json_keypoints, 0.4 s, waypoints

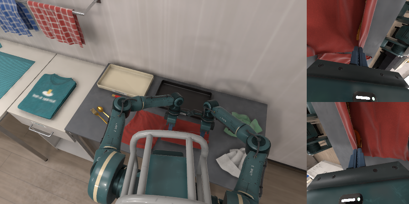R 457 -87 57, -46 -1 -89, 89 5 -46, 2. L 441 92 58, -46 -1 -89, -88 -5 46, 2. Base. Camera -62 -16 1122, 52 21 -83, 33 -94 -3
{"right": {"points": [512.4, -85.7, 163.1, 447.3, -87.3, 61.7, 466.5, -86.3, 51.7]}, "left": {"points": [496.3, 92.6, 164.1, 431.1, 91.4, 62.8, 450.3, 92.5, 52.7]}, "base": [0.0, 0.0, 0.000]}

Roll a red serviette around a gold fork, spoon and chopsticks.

{"right": {"points": [533.1, -85.4, 142.5, 463.0, -86.9, 44.6, 480.2, -86.0, 34.3]}, "left": {"points": [516.0, 94.3, 143.3, 445.8, 93.0, 45.5, 462.9, 94.1, 35.2]}, "base": [0.1, 0.0, 0.000]}
